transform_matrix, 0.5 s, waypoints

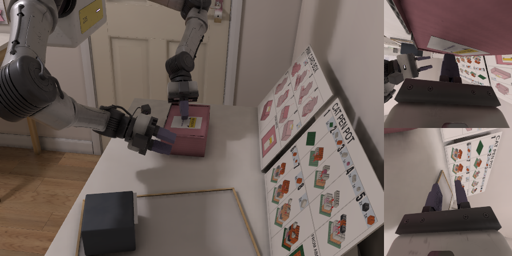R 397 -333 907, 95 1 -31, 31 0 95, 30. L 415 -147 899, 20 -71 -67, 96 26 1, 0. Base. Camera 547 -1199 1473, -9 86 -51, 99 12 3
right matrix: -0.012 0.309 0.951 0.397 1.000 0.004 0.011 -0.333 0.000 0.951 -0.309 0.907; gripper: 0.030
left matrix: -0.169 0.965 0.201 0.415 0.648 0.262 -0.715 -0.147 -0.743 0.010 -0.670 0.899; gripper: 0.000
base: 0.000 0.000 0.000

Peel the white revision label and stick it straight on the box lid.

right matrix: -0.011 0.309 0.951 0.397 1.000 0.004 0.011 -0.334 0.000 0.951 -0.309 0.907
left matrix: -0.160 0.965 0.210 0.393 0.645 0.263 -0.718 -0.147 -0.748 0.021 -0.664 0.884
